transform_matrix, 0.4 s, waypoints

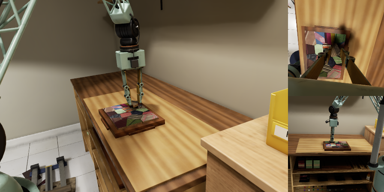R 558 483 884, 1 1 -100, 100 -3 1, 39. Base. Camera 234 -412 1230, 37 87 -33, 91 -41 -7
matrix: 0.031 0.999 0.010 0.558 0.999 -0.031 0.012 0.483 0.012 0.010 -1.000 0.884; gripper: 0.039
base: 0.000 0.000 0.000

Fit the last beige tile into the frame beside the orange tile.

matrix: 0.011 1.000 -0.004 0.553 1.000 -0.011 -0.001 0.476 -0.001 -0.004 -1.000 0.878; gripper: 0.030
